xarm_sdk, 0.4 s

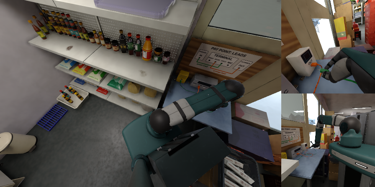R 19 -697 83, 49 -68 -54, -81 -58 1, 0, tips 16 36 124, 16 58 125, 7 45 63. Base. Camera 0 142 866, 46 -23 -86, -45 -89 0
arm.set_servo_cartesian([19.2, -697.4, 83.3, 179.3, -57.1, -53.8])
arm.set_gripper_position(2)
arm.move_thumb(15.6, 36.3, 123.9)
arm.move_index(15.8, 58.3, 125.0)
arm.move_middle(6.6, 44.8, 63.0)
base.move(0.0, 0.0, 0.0)

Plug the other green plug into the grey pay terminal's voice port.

arm.set_servo_cartesian([115.4, -669.1, 81.8, 178.1, -57.3, -44.6])
arm.set_gripper_position(0)
arm.move_thumb(17.7, 50.6, 119.8)
arm.move_index(17.8, 43.2, 120.0)
arm.move_middle(6.5, 45.4, 62.7)
base.move(0.1, 0.0, 0.0)
